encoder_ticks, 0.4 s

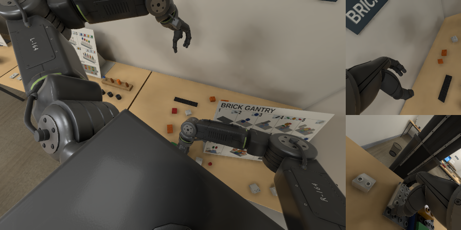R joints 64 -1 -113 94 100 -75 -99, 204 59 802, 0 -1 -100, -97 -22 1, 57, tips 13 4 104, 20 73 105, 5 73 105, -9 36 47, -18 35 43. L joints 129 73 -121 113 84 -60 33, 510 310 1125, 0 0 -100, -98 18 0, 45, tips 12 -10 104, 20 -68 105, 5 -68 105, -8 -34 55, -18 -33 50. Torso joints 765. Base. Camera 103 41 1417, 38 29 -88, 61 -79 0
2777,2034,767,3115,3185,1195,918,57,13,4,104,20,73,105,5,73,105,-9,36,47,-18,35,43,3519,2873,671,3339,3003,1370,2420,45,12,-10,104,20,-68,105,5,-68,105,-8,-34,55,-18,-33,50,765,0,0,2048

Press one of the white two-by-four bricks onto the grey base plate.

2788,2032,756,3119,3196,1206,917,51,13,4,104,20,74,105,5,73,105,-9,36,47,-19,34,43,3521,2872,673,3337,3006,1368,2419,45,12,-11,104,20,-68,105,5,-68,105,-8,-34,55,-17,-33,50,763,0,0,2048
